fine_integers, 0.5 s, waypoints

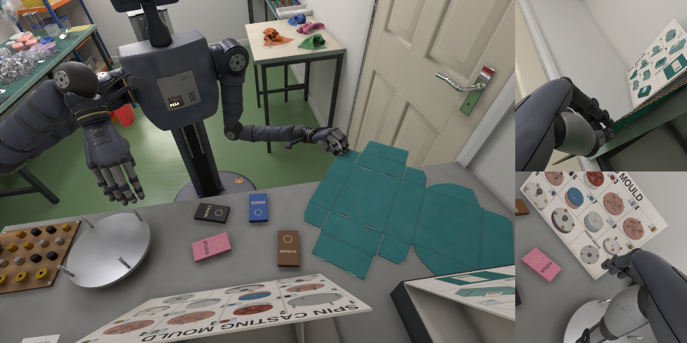R 493 -194 241, 0 0 -100, 100 0 0, 96, tips 15 -12 123, 21 106 124, 4 106 125, -13 107 122, -28 104 102. L 478 446 8, 93 20 -31, -31 -6 -95, 0, tips 16 -37 124, 23 -50 125, 4 -50 123, -13 -48 122, -27 -49 109. Base. Camera 978 -80 634, -65 25 -71, 44 89 -9
49334,-19441,24150,-22227,-22199,15,9600,1492,-1201,12307,2112,10562,12425,393,10631,12533,-1256,10666,12164,-2816,10434,10224,47841,44577,825,-15537,12553,-9060,0,1605,-3674,12413,2265,-4978,12541,424,-4979,12306,-1279,-4763,12166,-2725,-4917,10931,0,0,0

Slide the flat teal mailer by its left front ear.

49324,-19441,24164,-22228,-22200,6,9600,1492,-1200,12307,2112,10562,12425,393,10631,12533,-1256,10666,12164,-2816,10434,10224,47328,43875,749,-15614,12430,-8975,0,1705,-6374,11213,1864,-3178,11741,436,-4779,12207,-1170,-4304,11943,-2718,-4913,10931,0,1,0
